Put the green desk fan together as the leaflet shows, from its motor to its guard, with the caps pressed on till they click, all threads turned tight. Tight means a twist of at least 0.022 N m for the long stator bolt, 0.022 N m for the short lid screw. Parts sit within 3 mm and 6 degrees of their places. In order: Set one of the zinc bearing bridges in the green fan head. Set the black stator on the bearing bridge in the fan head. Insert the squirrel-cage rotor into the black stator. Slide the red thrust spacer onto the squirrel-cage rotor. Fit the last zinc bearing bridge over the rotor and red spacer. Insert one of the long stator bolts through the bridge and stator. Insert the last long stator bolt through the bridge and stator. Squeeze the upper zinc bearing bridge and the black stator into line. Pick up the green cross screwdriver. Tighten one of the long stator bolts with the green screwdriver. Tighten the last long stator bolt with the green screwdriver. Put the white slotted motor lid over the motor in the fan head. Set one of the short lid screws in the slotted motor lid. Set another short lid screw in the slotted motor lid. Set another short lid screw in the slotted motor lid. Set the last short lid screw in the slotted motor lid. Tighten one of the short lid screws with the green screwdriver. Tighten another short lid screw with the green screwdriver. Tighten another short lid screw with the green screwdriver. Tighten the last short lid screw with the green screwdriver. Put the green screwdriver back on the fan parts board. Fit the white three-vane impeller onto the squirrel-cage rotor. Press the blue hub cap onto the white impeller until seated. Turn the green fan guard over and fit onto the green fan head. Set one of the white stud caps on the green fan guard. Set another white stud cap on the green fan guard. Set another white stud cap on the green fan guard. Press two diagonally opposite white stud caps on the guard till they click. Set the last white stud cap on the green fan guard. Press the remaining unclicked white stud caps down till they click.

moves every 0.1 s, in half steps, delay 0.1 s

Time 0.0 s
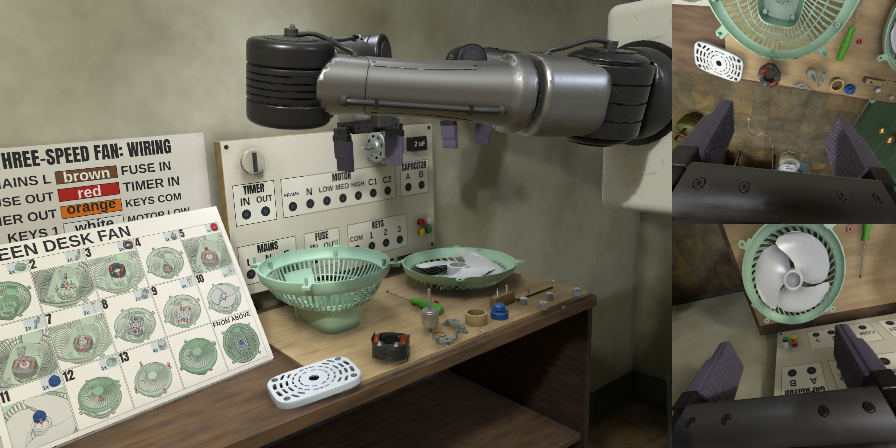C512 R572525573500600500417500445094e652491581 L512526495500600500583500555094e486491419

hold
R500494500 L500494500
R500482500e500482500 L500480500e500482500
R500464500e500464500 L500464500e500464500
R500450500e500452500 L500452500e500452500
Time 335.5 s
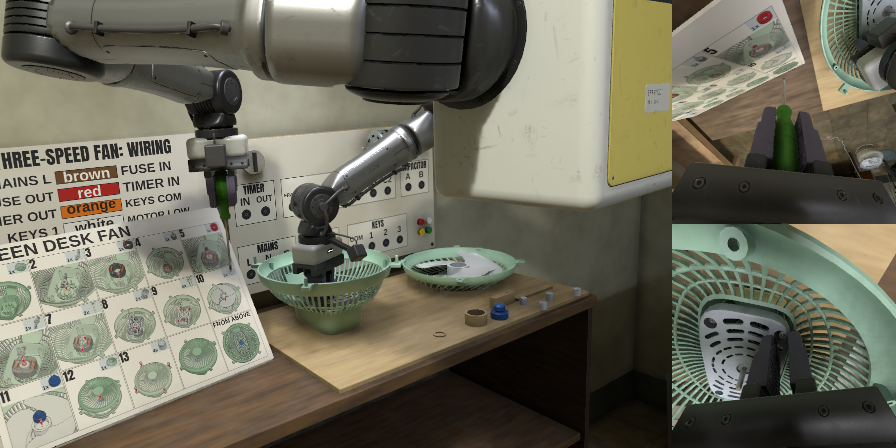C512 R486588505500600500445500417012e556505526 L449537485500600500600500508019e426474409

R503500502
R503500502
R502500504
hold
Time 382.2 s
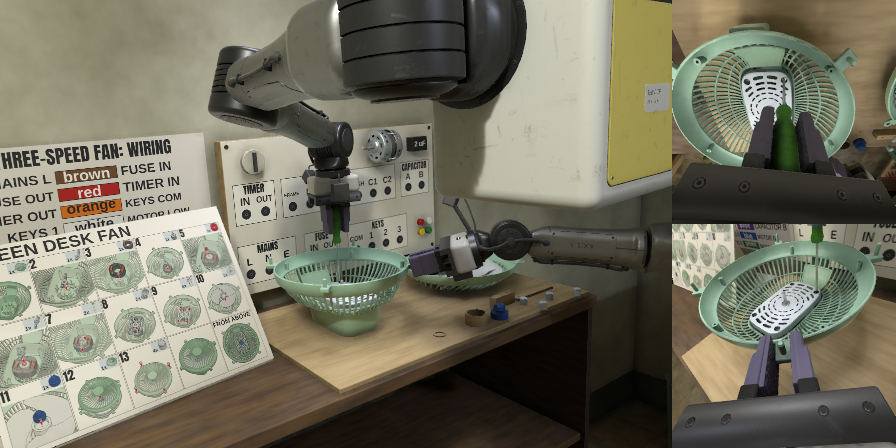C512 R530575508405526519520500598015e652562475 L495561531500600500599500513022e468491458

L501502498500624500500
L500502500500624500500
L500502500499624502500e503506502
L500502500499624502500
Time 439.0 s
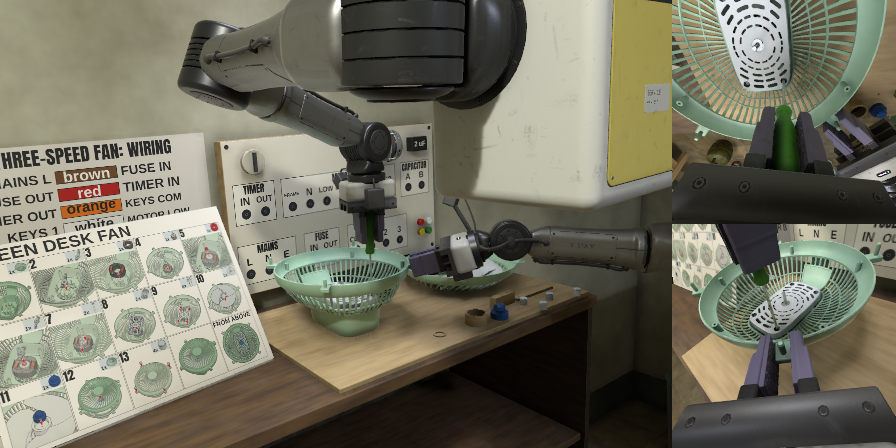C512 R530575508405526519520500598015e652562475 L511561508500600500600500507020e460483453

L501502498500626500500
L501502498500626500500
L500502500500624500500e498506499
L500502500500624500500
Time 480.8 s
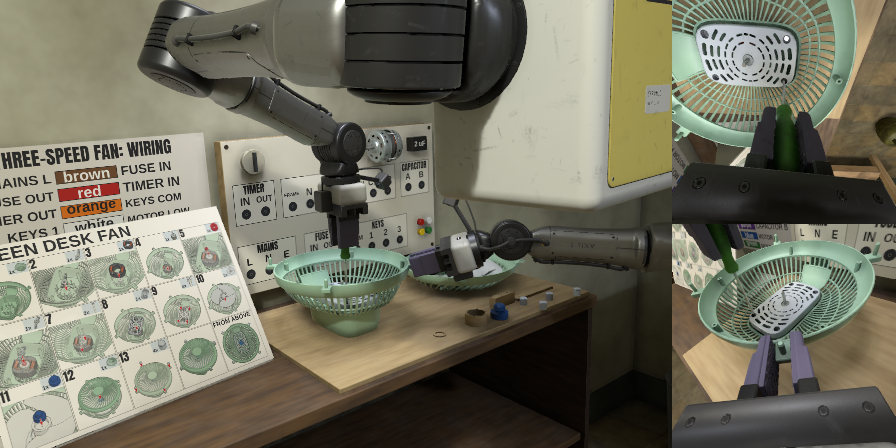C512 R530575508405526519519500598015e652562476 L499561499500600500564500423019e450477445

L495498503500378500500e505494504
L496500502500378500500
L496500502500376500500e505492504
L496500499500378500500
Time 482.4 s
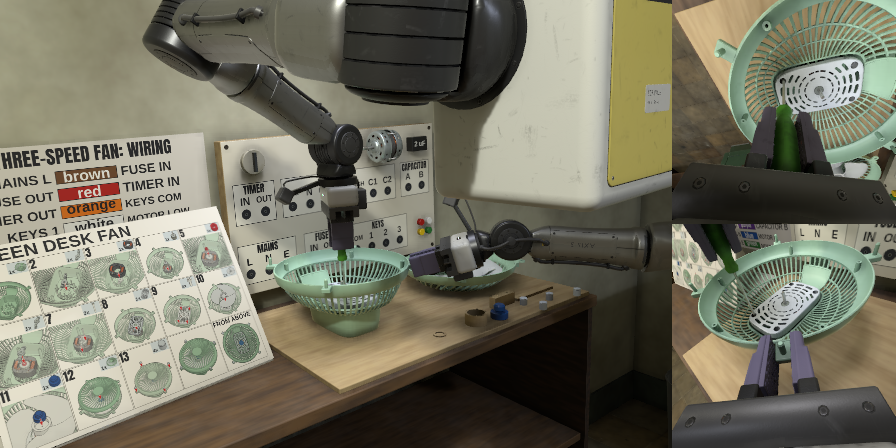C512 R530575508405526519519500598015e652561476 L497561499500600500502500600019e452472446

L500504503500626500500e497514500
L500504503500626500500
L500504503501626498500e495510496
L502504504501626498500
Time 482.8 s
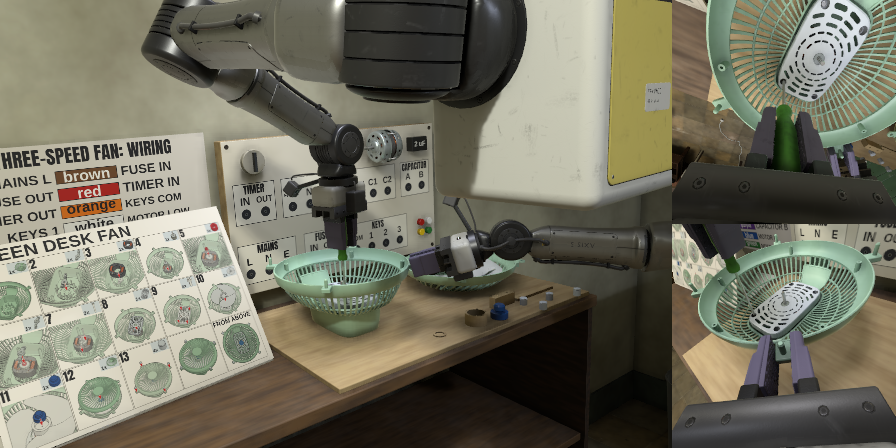C512 R530575508405526519519500598015e652562476 L498561500500600500579500561019e452475446

L503504502500626500500e497514500
L504504501502626501500
L503504500501626498500e497506498
L503504500501624498500
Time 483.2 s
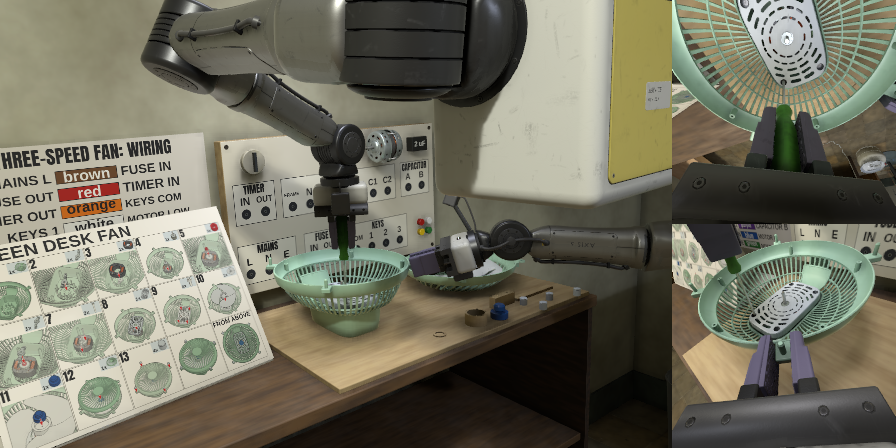C512 R530575508405526518519500598015e652561476 L498561500500600500597500476019e451477446

L504504498500624500500
L502504497502626501500e497504498
L500504497500626500500
L500504497500624500500
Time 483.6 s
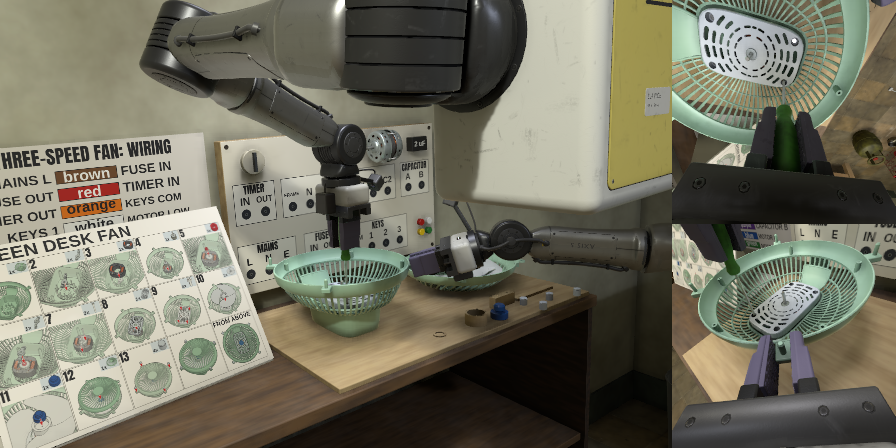C512 R530575508405526518519500598015e652562476 L499561499500600500542500409019e450478445

L500504497502624501500e497504498
L498504496502626501500
L497504498500626500500
L497504498500624500500e495504496
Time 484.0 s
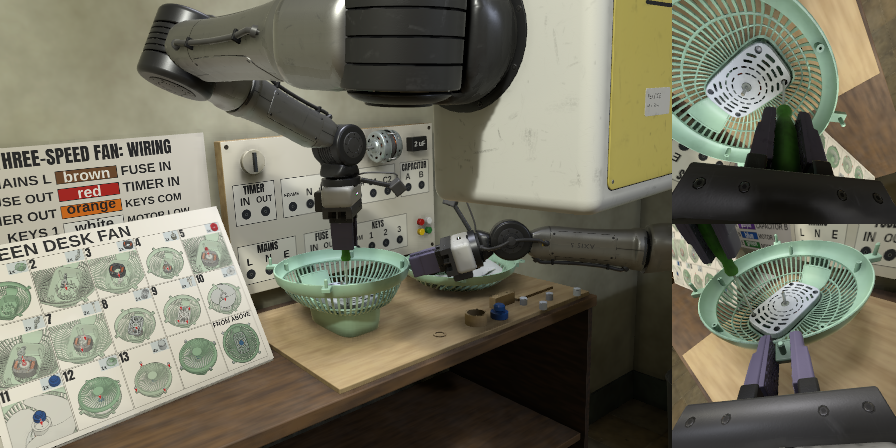C512 R530575508405526519519500598015e652562476 L499561499500600500456500410019e449480444

L497502498502624501500
L496502499502626501500e498500499
L496502499502626501500
L494502501500624500500e497506498
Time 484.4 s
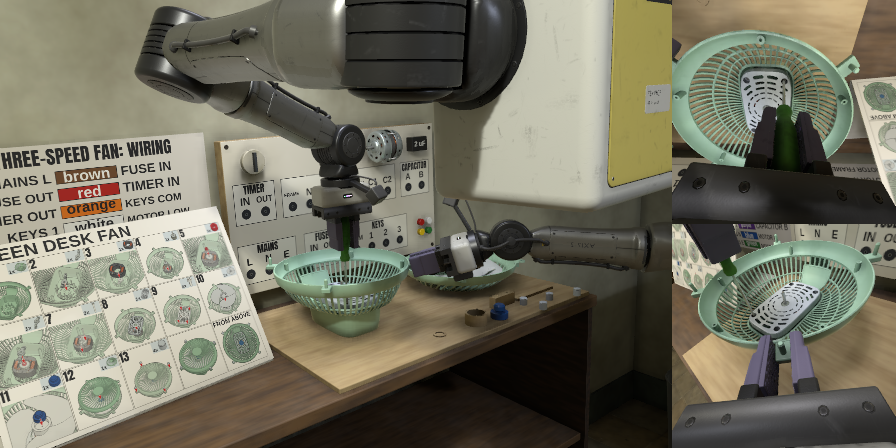C512 R530575508405526519519500598015e652561476 L498561498500600500402500479019e449480444

L496502499500616500500
L497502500500574500500
hold
hold
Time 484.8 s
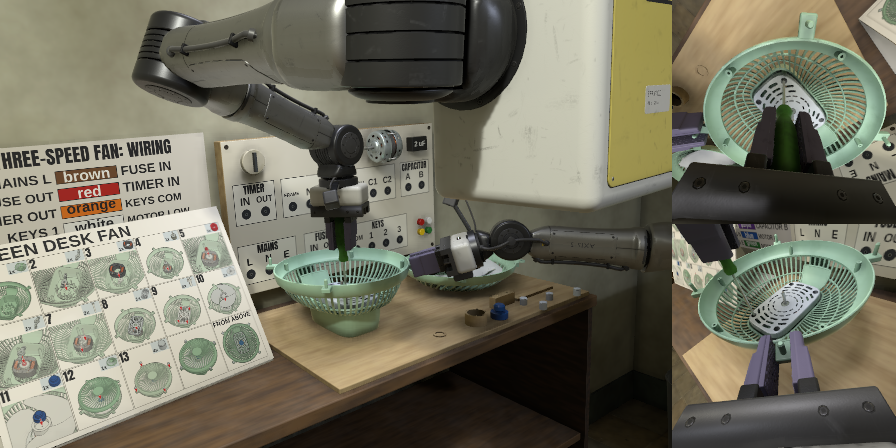C512 R530575508405526519519500598015e652562476 L498561498500600500406500533019e448481443

L500502500502500501500
hold
hold
L499498502500492500500e503492502
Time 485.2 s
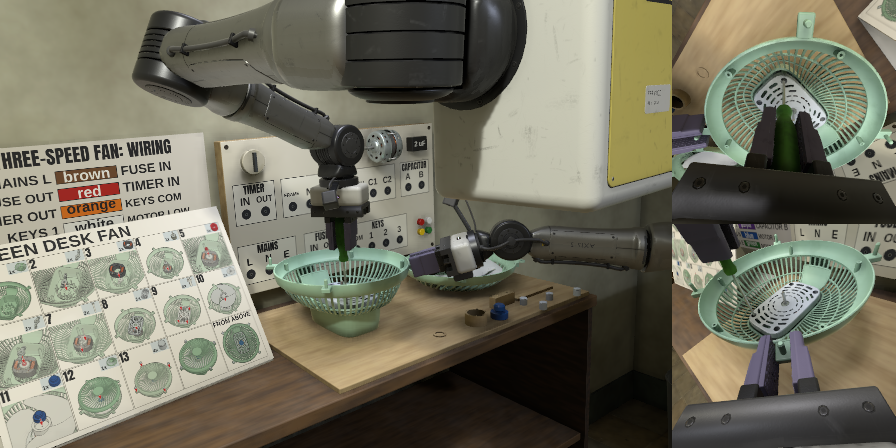C512 R530575508405526519519500598015e652562476 L498561498500600500406500534019e448481443

L499496502500480500500
L500494500500442500500
L503496500500402500500e503494502
L503498500500382500500
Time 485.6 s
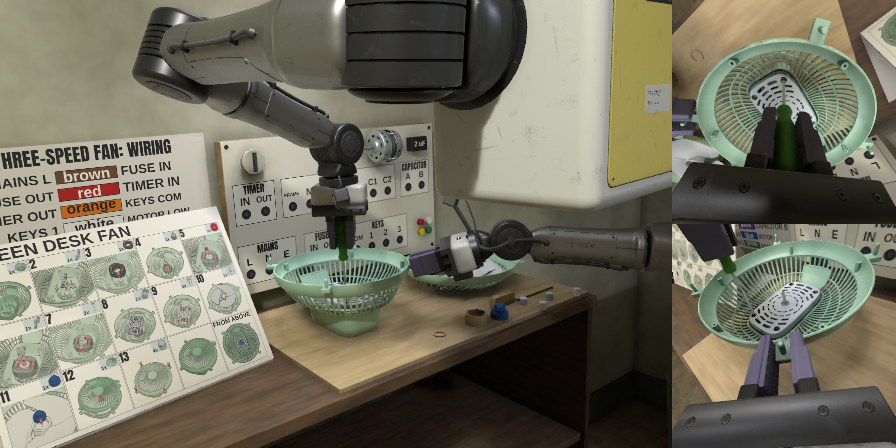C512 R530575508405526519519500598015e652562476 L498561498500600500400500495019e448479444

L503500502500378500500e505494504
L503500502500378500500
L503500502500378500500e505494504
L502500501500378500500
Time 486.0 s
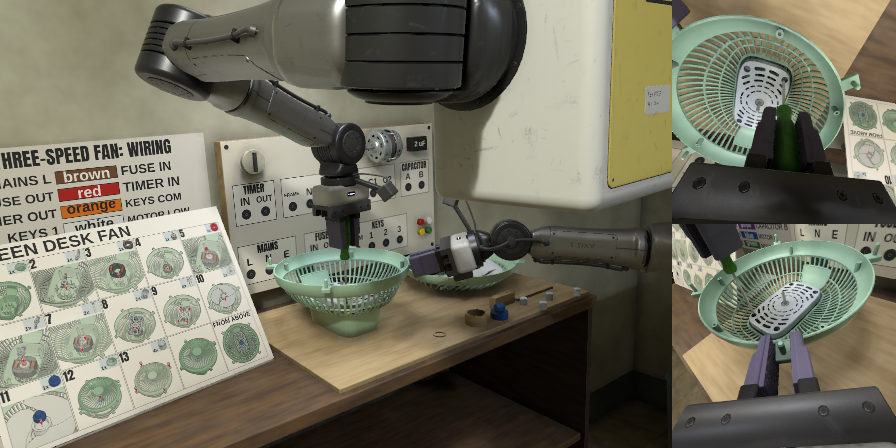C512 R530575508405526519519500598015e652562476 L499561499500600500440500420019e449479444

L500500503500376500500e505494504
L499500504500378500500
L499498504500378500500e505492504
L499498504500378500500
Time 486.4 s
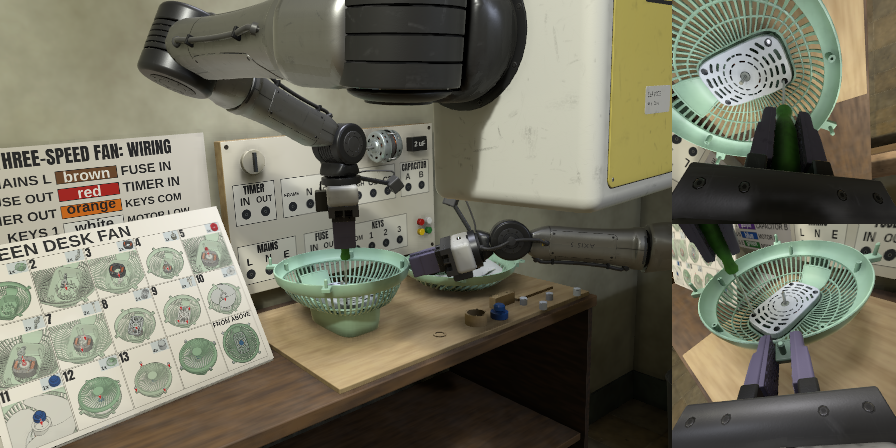C512 R530575508405526519519500598015e652562476 L499561499500600500524500403019e450478445

L498500503500378500500e506492505
L498500503500378500500
L496498502500376500500e505492504
L497500500500378500500
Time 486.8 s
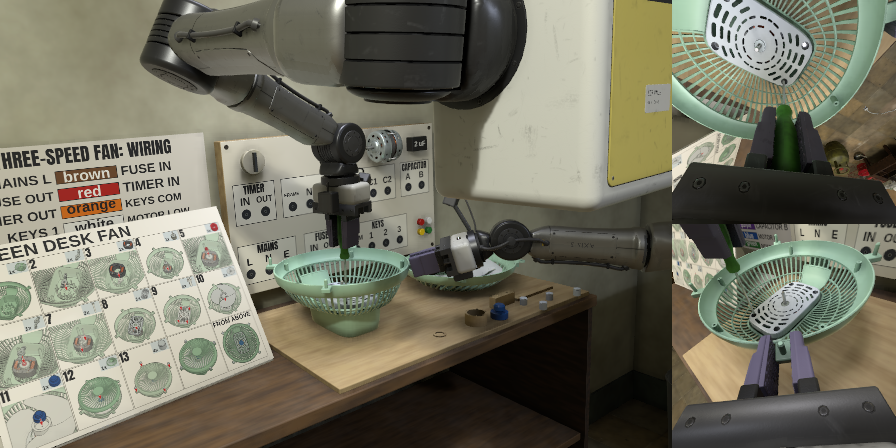C512 R530575508405526519519500598015e652561476 L498561500500600500591500458019e451476446

L497500500501378498500e503492502
L497500500501378498500
L496500499500378500500e504486501
L496500499500378500500
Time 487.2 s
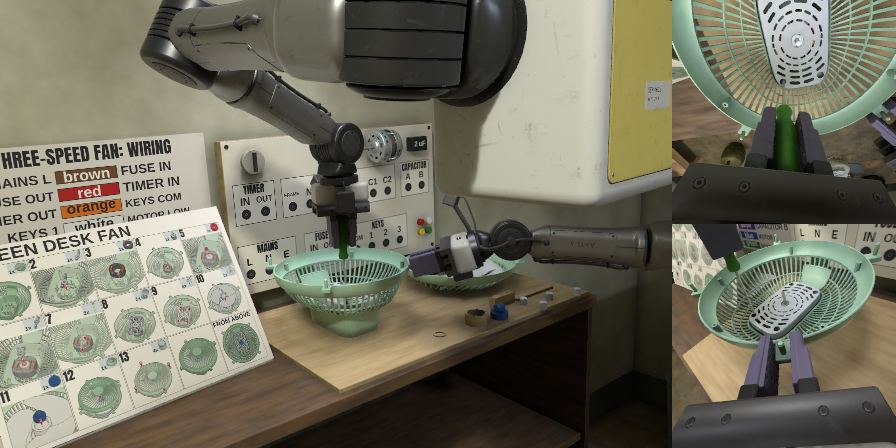C512 R530575508405526519519500598015e652561476 L498561500500600500590500543019e451474446

L498498499500376500500e506486502
L498498499500376500500
L498500496500378500500e506484502
L498500496500378500500
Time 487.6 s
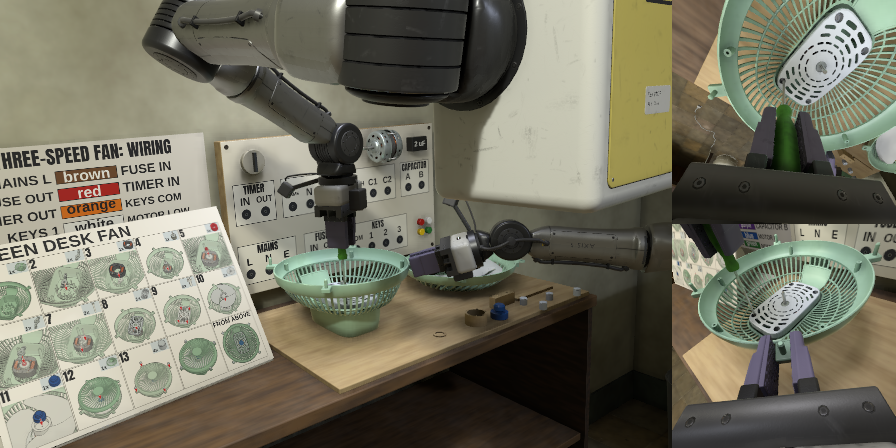C512 R530575508405526519519500598015e652562476 L497561499500600500524500597019e453472446

L500500497500386500500e508484503
L501504498500426500500
L501506498500478500500
L500506500500544500500
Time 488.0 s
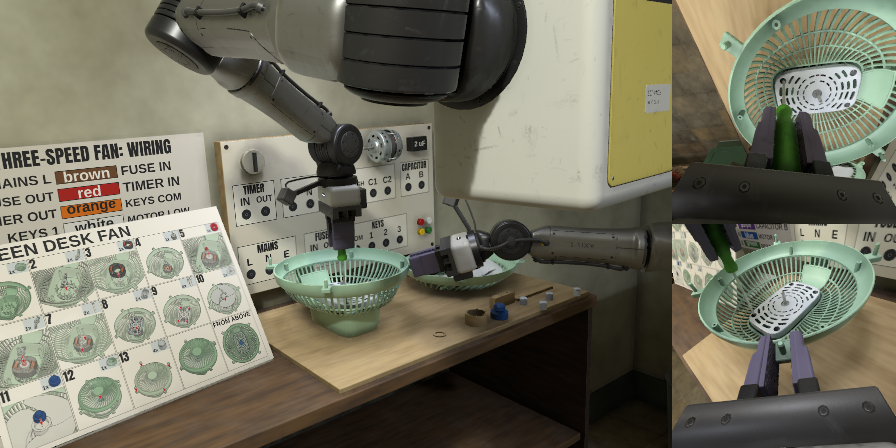C512 R530575508405526519519500598015e652562476 L497561499500600500471500596019e454470447

L500502503500596500500e494514498
L500502503500620500500
L500502503500624500500e494516498
L500502503500624500500
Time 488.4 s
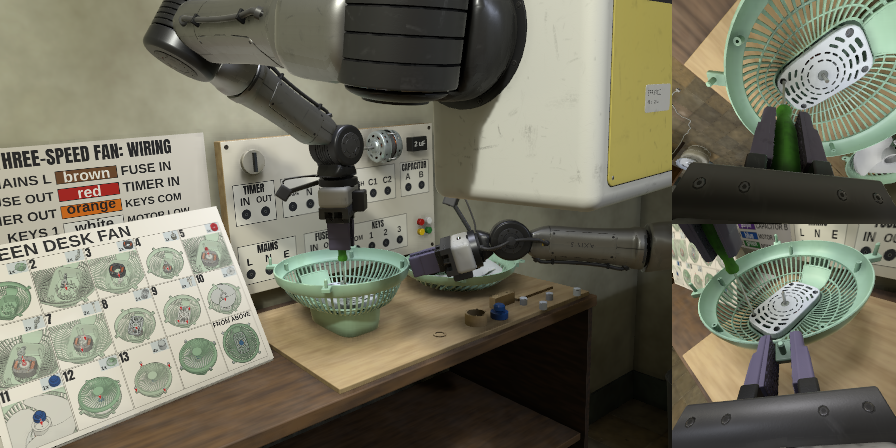C512 R530575508405526519519500598015e652561476 L498561499500600500545500589019e452473446

L502502504500624500500e497514500
L503502502500624500500
L503502502500624500500e497508498
L502502501501624498500
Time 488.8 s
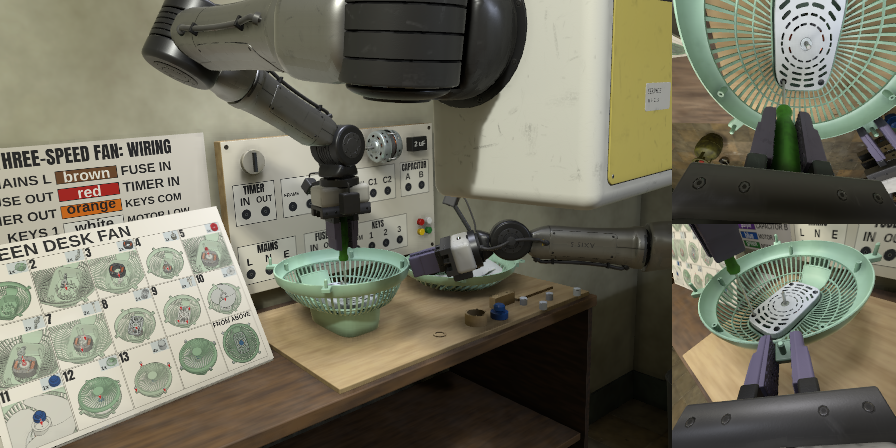C512 R530575508405526519519500598015e652561476 L498562500499600500598501520019e452475446

L502502501501624498500e495506496
L503502500500624500500
L503502500500624500500
L504502498500624500500e495506496
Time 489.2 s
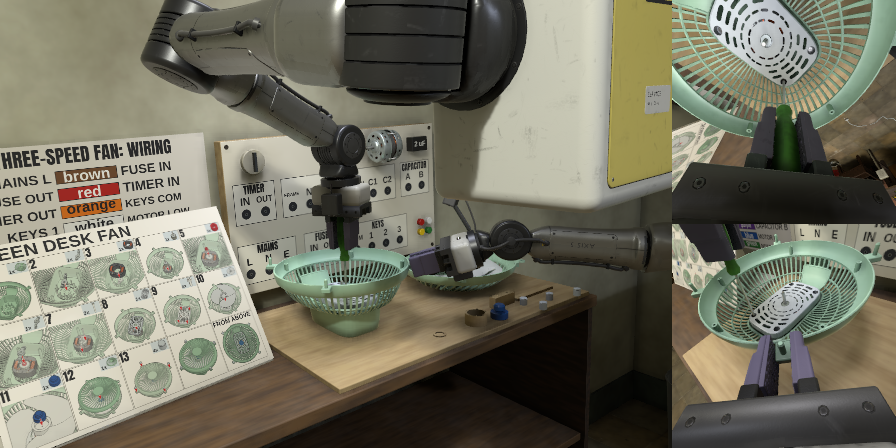C512 R530575508405526519519500598015e652562476 L499562499500600500577500436019e451477446

L502502497501624498500
L502502497500624500500e497504498
L501502498501624498500
L500502497501624498500e495504496
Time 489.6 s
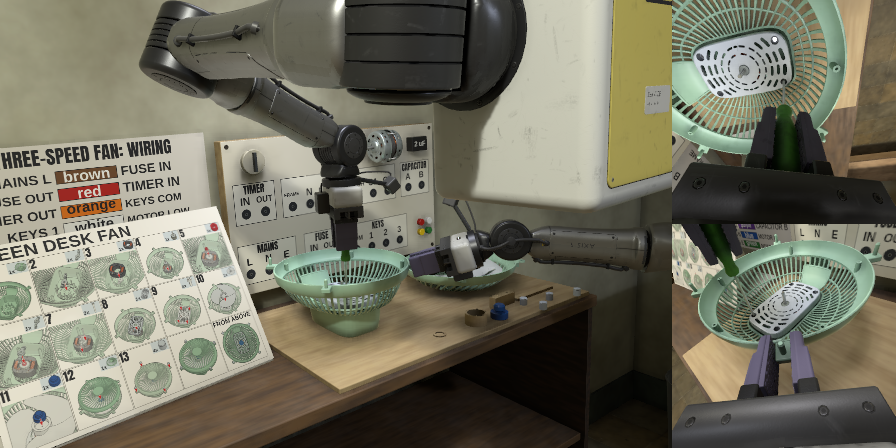C512 R530575508405526519519500598015e652562476 L499562499499600500499500400019e450478445

L500502497501624498500
L500502497500624500500
L498500499500624500500e495506496
L497500498500624500500
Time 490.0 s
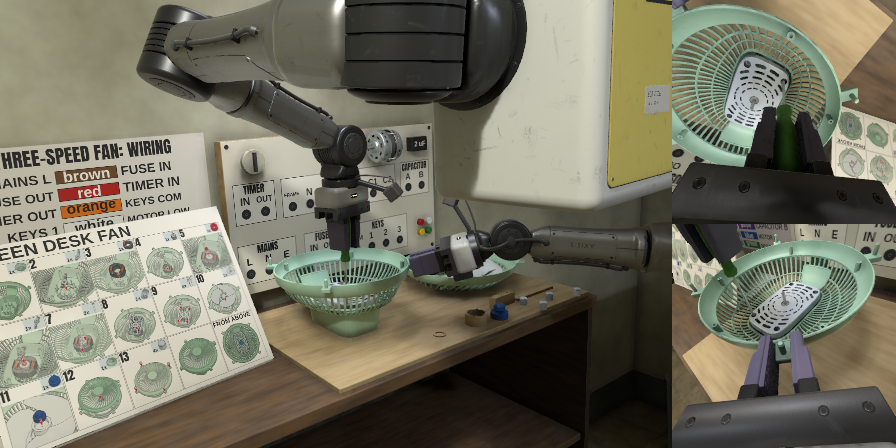C512 R530575508405526519519500598015e652562476 L499562498499600500421499439019e449479444

L496500499500622497500e497502498
L497500500498624499500
L497500500500618500500
L500500500502578501500e500500500
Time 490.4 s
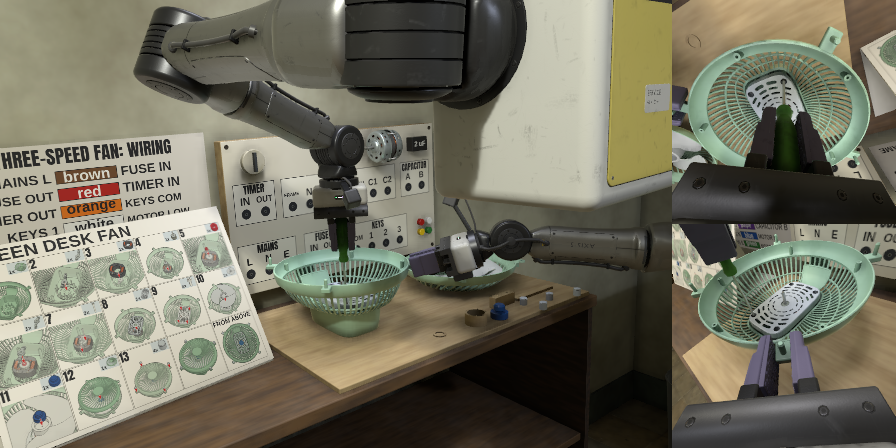C512 R530575508405526519519500598015e652562476 L498562498500600500402500519019e448480444

hold
hold
L500500500498506499500
hold
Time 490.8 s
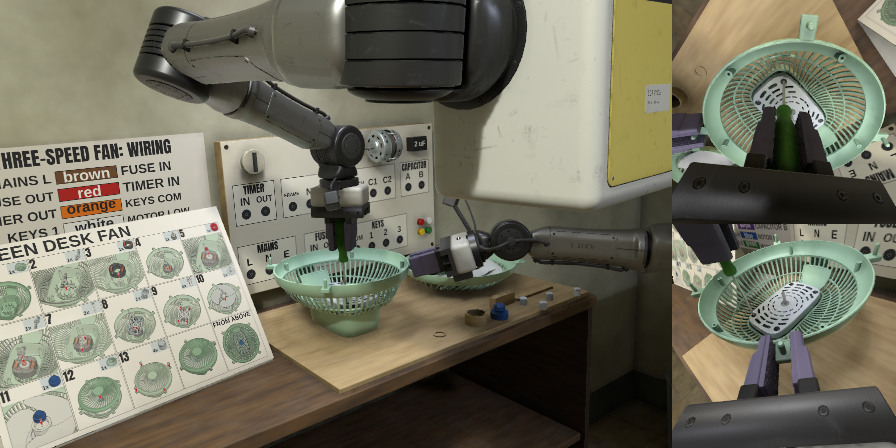C512 R530575508405526519520500598015e652562475 L498562498500600500405500532020e449480444

hold
L502498501500498500500
L502496501500486500500
L502494501500446500500
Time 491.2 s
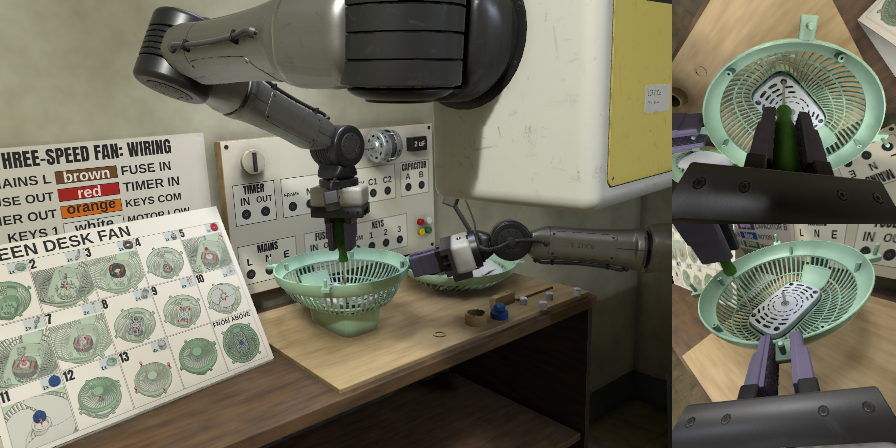C512 R530575508405526519520500598015e652562475 L498562498500600500404500528020e449480444

L503496500501404498500e502496501
L503500500500382500500
L502500501500378500500e505492504
L503500502500378500500
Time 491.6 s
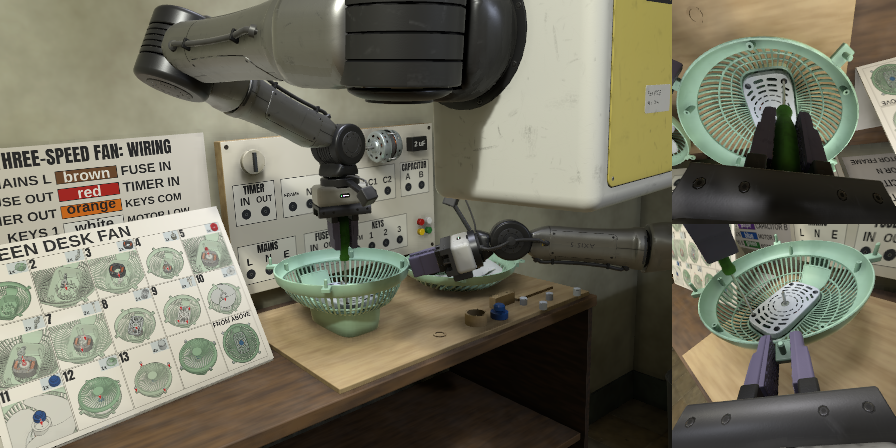C512 R530575508405526519519500598015e652562476 L499561498500600500411500454019e449479444

L503498502500380500500e505494504
L502500504500380500500
L499500504500378500500e505494504
L500500503500378500500
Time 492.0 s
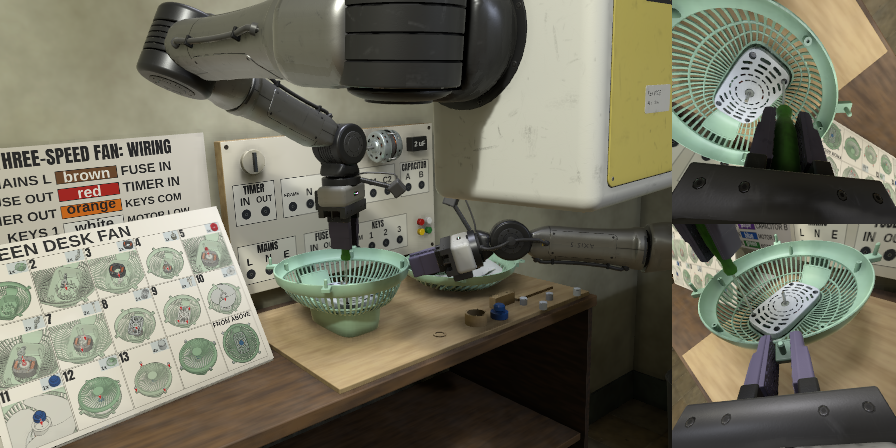C512 R530575508405526519519500598015e652562476 L499561499500600500479500402019e450478445

L500498503500380500500e506492505
L498498503500380500500
L498500503500378500500e506492505
L498500503500378500500
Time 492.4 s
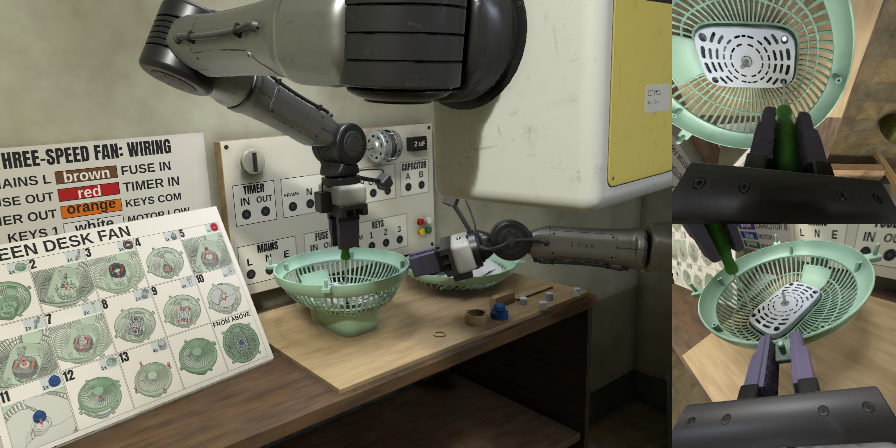C512 R530575508405526519519500598015e652562476 L499561499500600500561500421019e451477445

L498500503500380500500e506492505
L496500502500380500500
L497500500500378500500e503488500
L497500500500378500500
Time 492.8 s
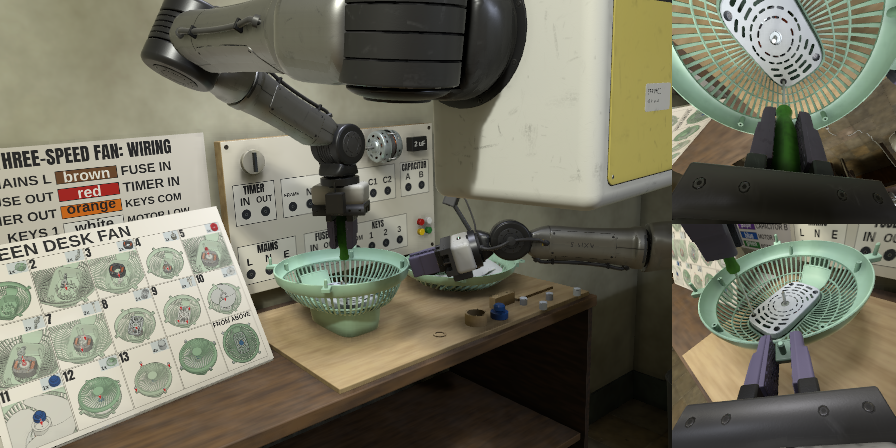C512 R530575508405526519519500598015e652562476 L498561500500600500600500496019e452475446

L497498500500380500500e503486500
L496498499500380500500
L497500498500380500500e503484500
L497500498500378500500
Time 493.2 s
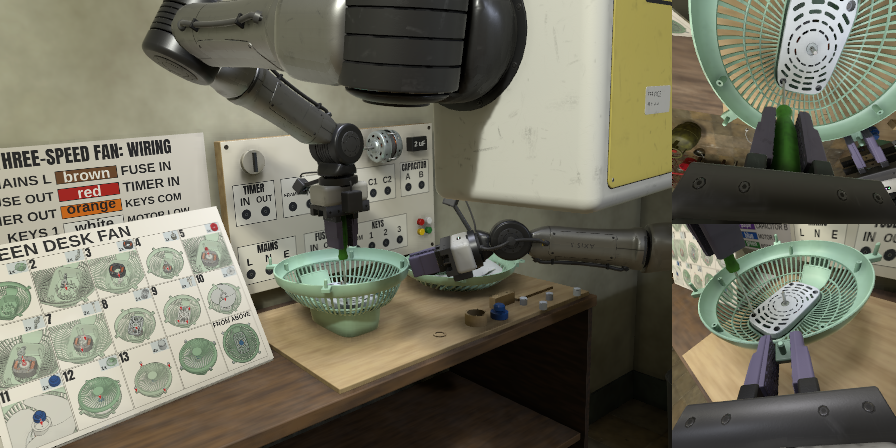C512 R530575508405526519519500598015e652562476 L498561499500600500567500574019e452473446

L498498499500378500500
L500500497500380500500e508484503
L500500497500386500500
L500500497500420500500
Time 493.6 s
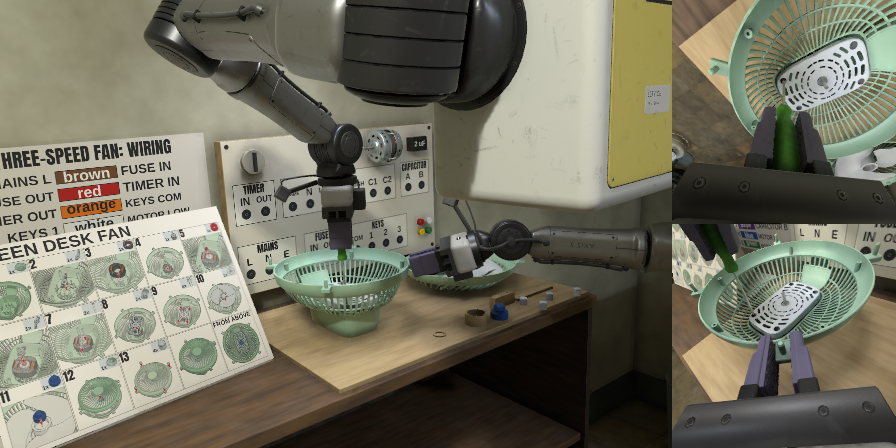C512 R530575508405526519519500598015e652562476 L497561499500600500488500599019e454470447

L501500498500458500500
L500500500500484500500
hold
hold
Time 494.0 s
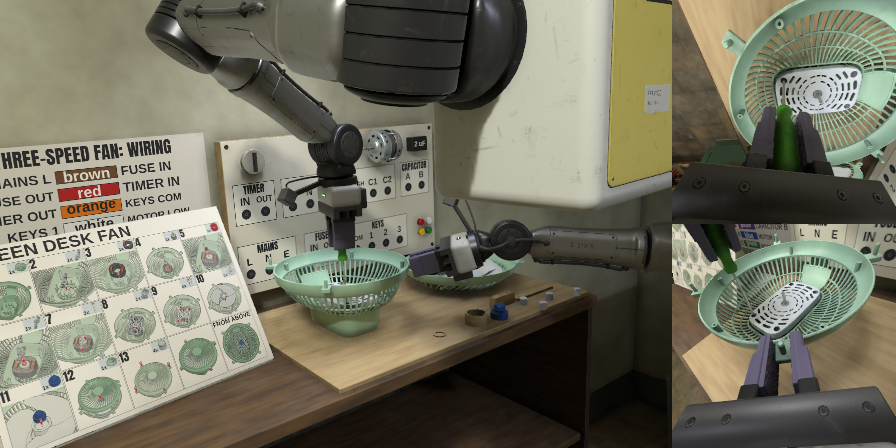C512 R530575508405526519519500598015e652562476 L497561499500600500469500595019e454469447

hold
L499500502
L498500503
L498502503
L499504502500508500500
L500502500502550501500e498502499
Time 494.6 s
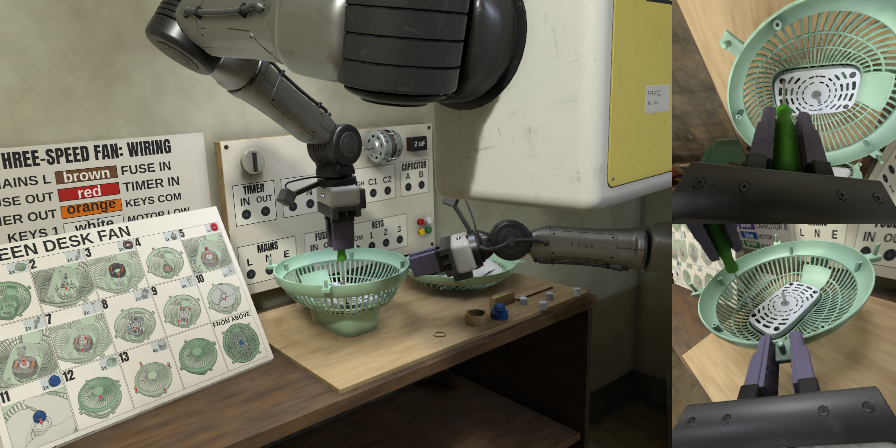C512 R530575508405526519519500598015e652562476 L497562499500600500470500595019e454470447

L500500500502594501500
L502500501500618500500e494512498
L500502503498622499500
L502502504500624500500e496514499
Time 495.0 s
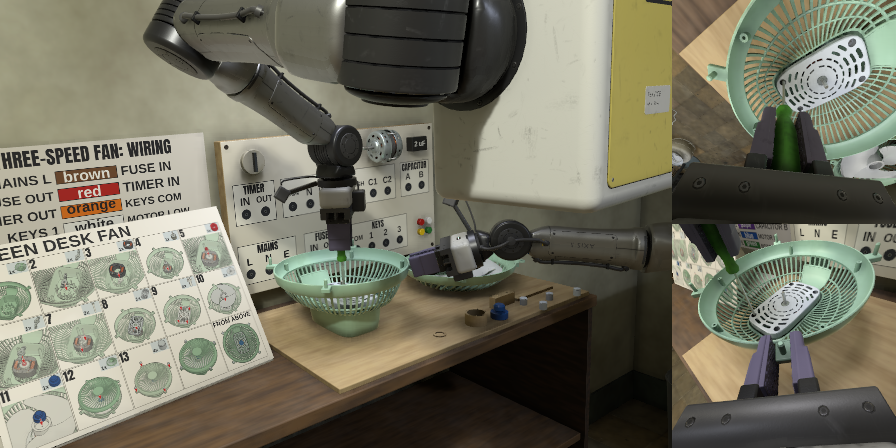C512 R530575508405526519519500598015e652561476 L497562499500600500535500594019e452472446

L500500503500624500500
L504500501500624500500e497508498
L503500500500614500500
L503500500500574500500
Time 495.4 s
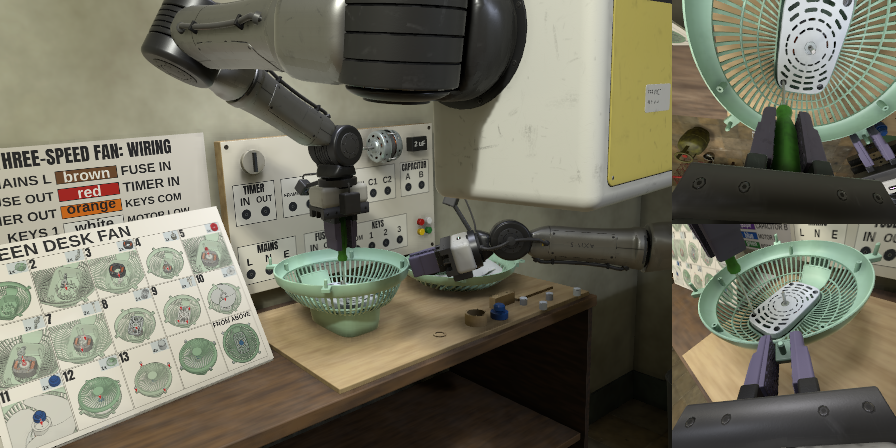C512 R530575508405526519519500598015e652562476 L498562500500600500595500532019e452475446

L500500500500530500500
hold
hold
L502500501500548500500e500498500
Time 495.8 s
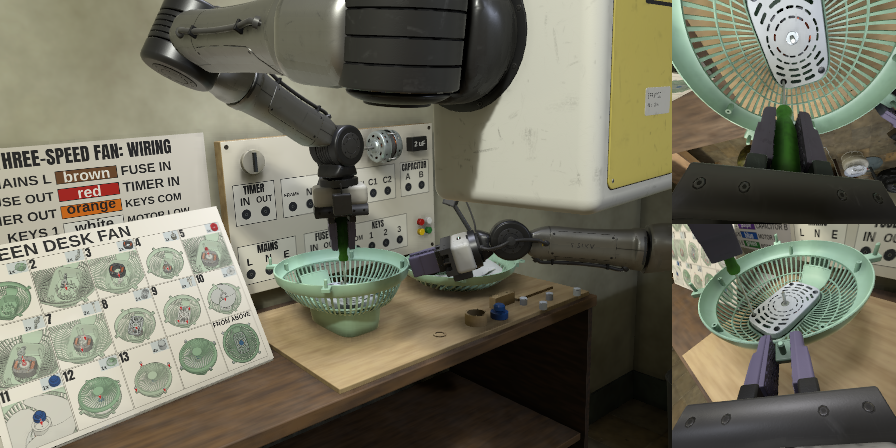C512 R530575508405526519519500598015e652562476 L498562500500600500600500509019e451475446

L503500500502598501500
L504500501502622501500
L503502500500622500500e497506498
L503500500499624502500
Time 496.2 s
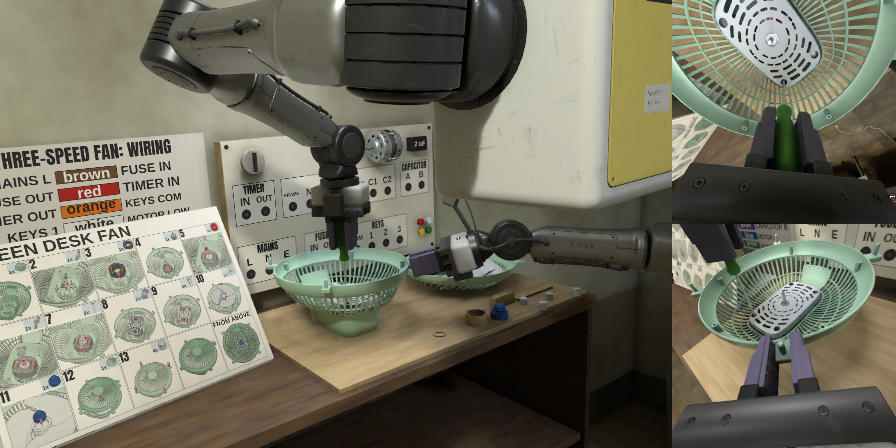C512 R530575508405526519519500598015e652562476 L499562500500600501584500446019e451477445

L502500497499624502500
L502500497500624500500e495504496
L501500496500616500500
L500500497500574500500
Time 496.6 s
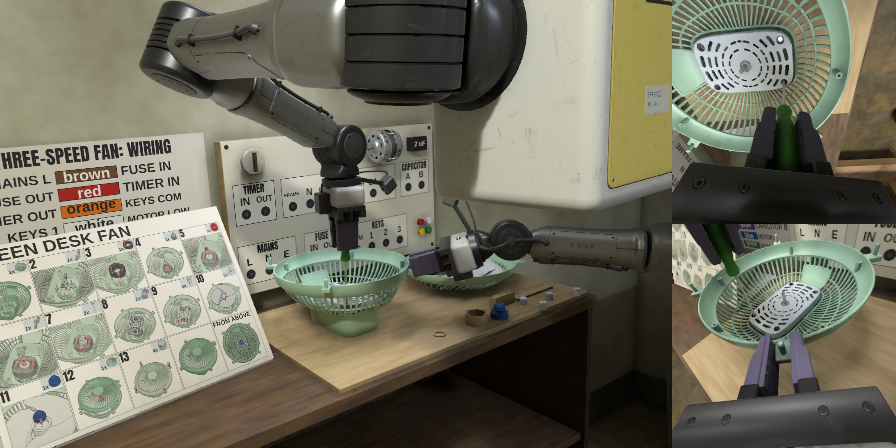C512 R530575508405526519519500598015e652562476 L499562499500600500511500401019e450478445

L498500499500528500500
hold
L500500500500500500500
L500500500500508500500
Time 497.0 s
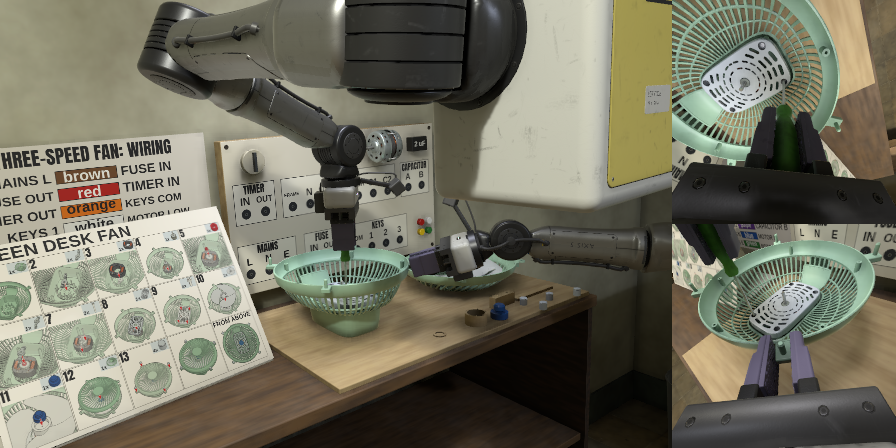C512 R530575508405526519519500598015e652562476 L499562499500600500488500401019e450478445

L500500500500550500500e500500500
L500500497500594500500
L498500496500618500500e497502498
L497500498500624500500
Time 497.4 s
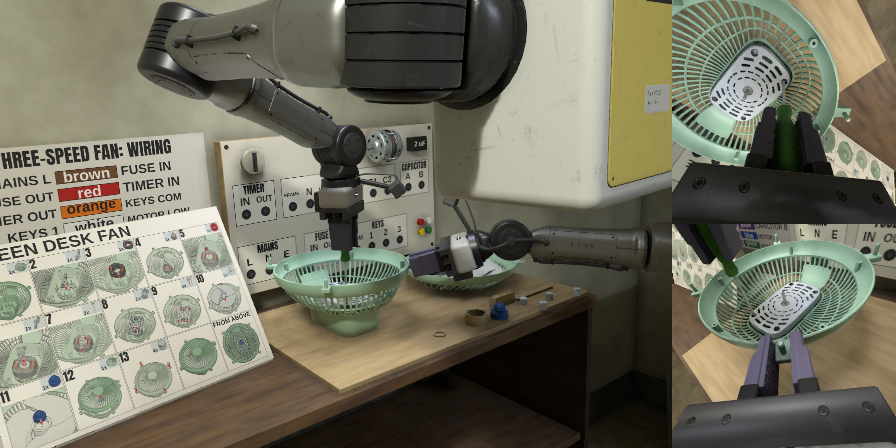C512 R530575508405526519519500598015e652562476 L499562498500600500446500416019e449479444

L497500498500624500500e497504498
L498500499500622500500
L496500499500622500500e498502499
L494502501500616500500
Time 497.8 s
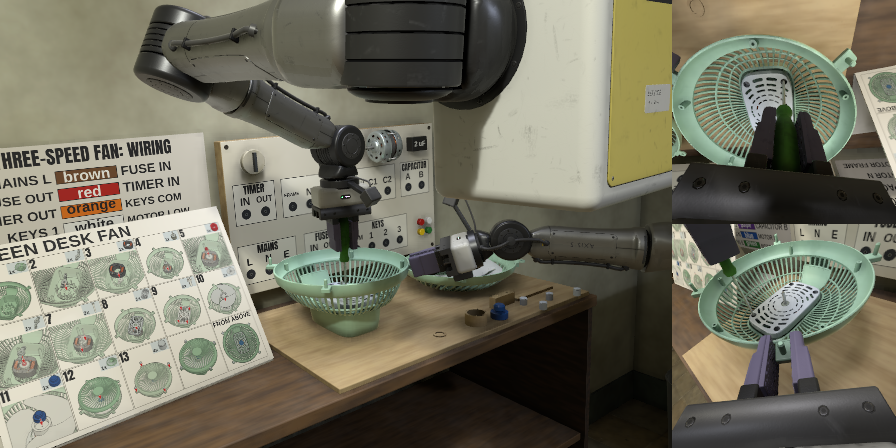C512 R530575508405526519519500598015e652562476 L498562498500600500401500488019e449480444

L494500501500576500500
hold
hold
hold
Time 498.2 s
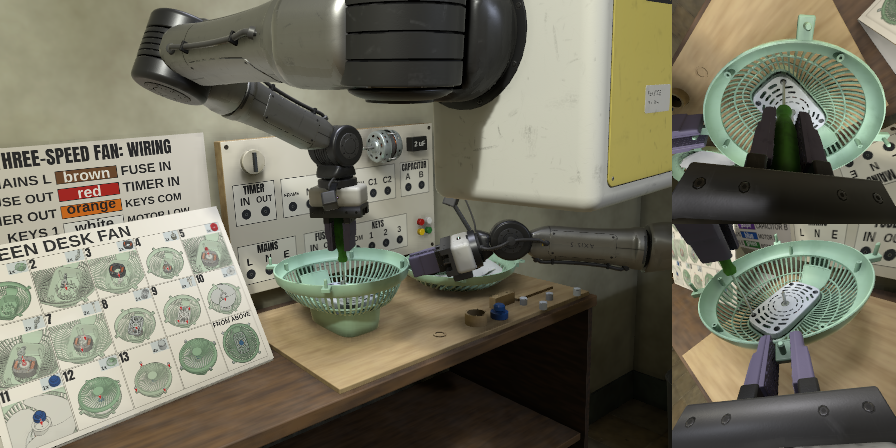C512 R530575508405526519519500598015e652562476 L498562498501600500405501533019e448480443

L500498500502494501500
L500496500502482501500
L502496501500444500500e505490504
L502498501500404500500
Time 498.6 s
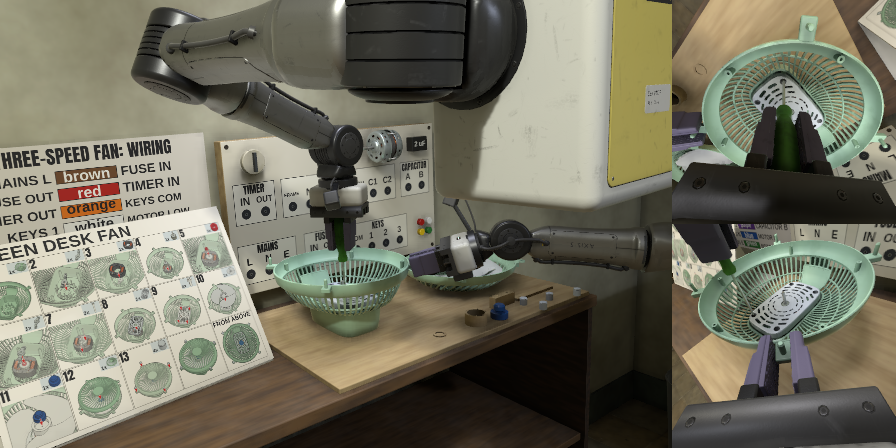C512 R530575508405526519519500598015e652562476 L498561498500600501403500523019e448479443

L504498501500384500500
L504500501500380500500e505494504
L503500502498380499500
L502500504500380500500e506492505
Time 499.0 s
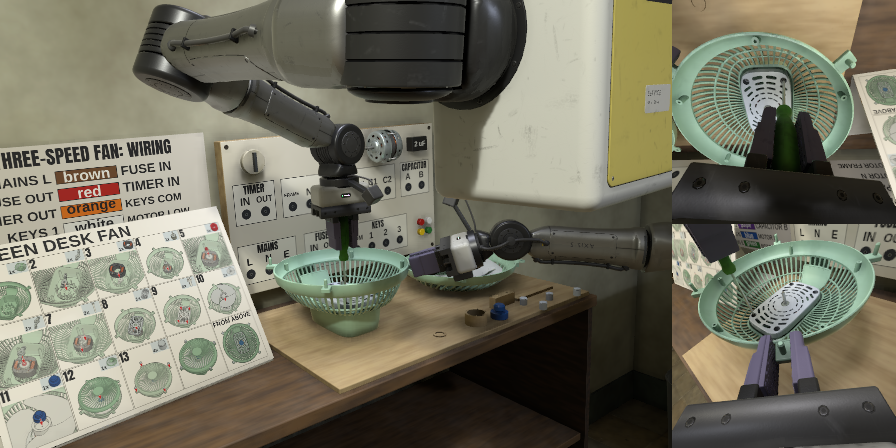C512 R530575508405526519519500598015e652562476 L498561498500600500417500444019e449478444

L503500502500380500500
L502498504500380500500e506492505
L500498503500378500500
L499498504500378500500e505494504
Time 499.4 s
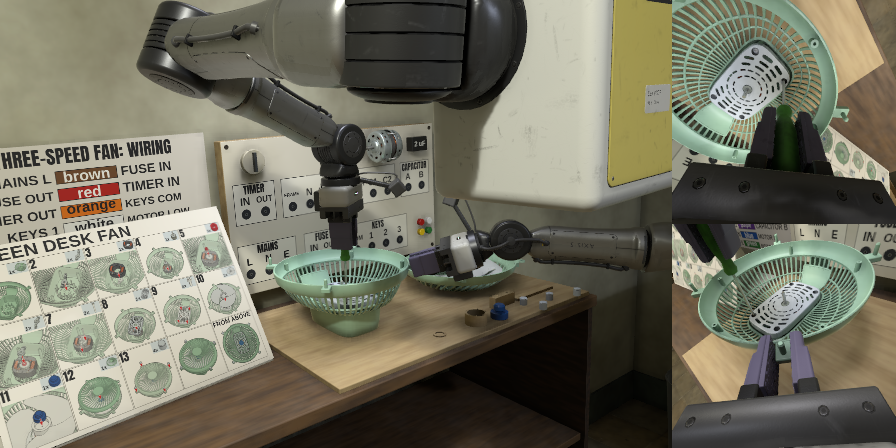C512 R530575508405526519519500598015e652562476 L499561499500600500489500401019e450477445

L498500503500380500500
L498500503500380500500e506494505
L498500503500380500500
L498500503500378500500e506490505
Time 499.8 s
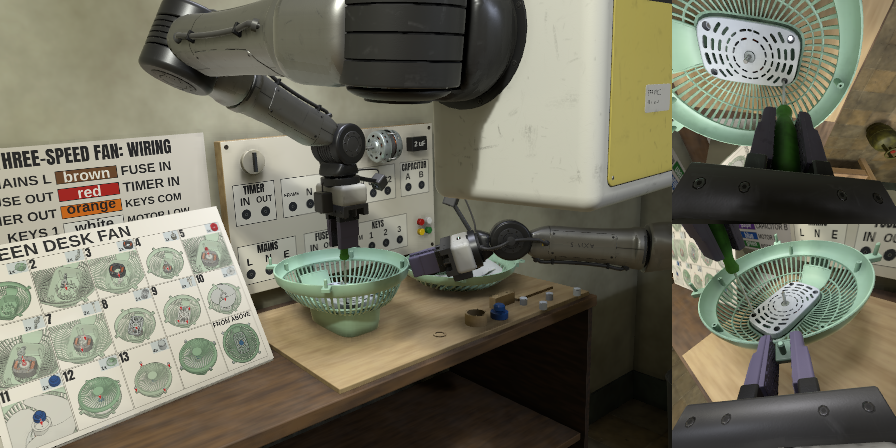C512 R530575508405526519519500598015e652562476 L498561500500600500569500428019e451476445

L496500502500378500500
L497500500500380500500e503486500
L496500499500380500500
L496498499500380500500e504486501
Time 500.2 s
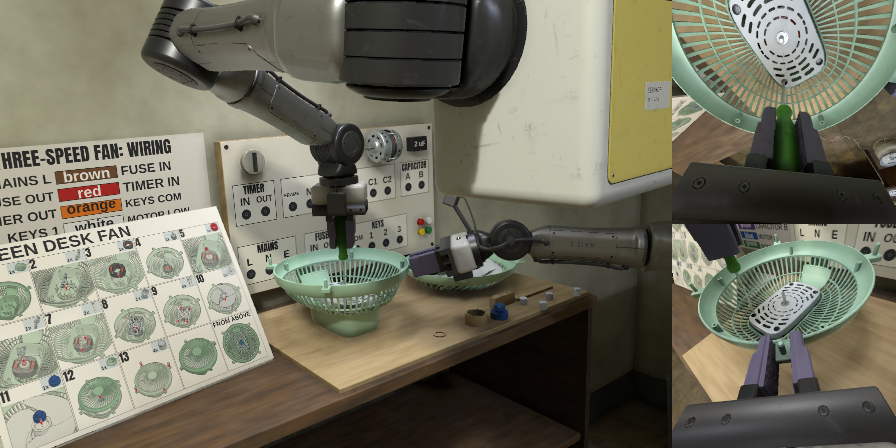C512 R530575508405526519519500598015e652562476 L498561500500600500600500507019e452474446

L497498500501378498500
L498500499500378500500e504484501
L497500498500378500500
L497500498500380500500e506484502
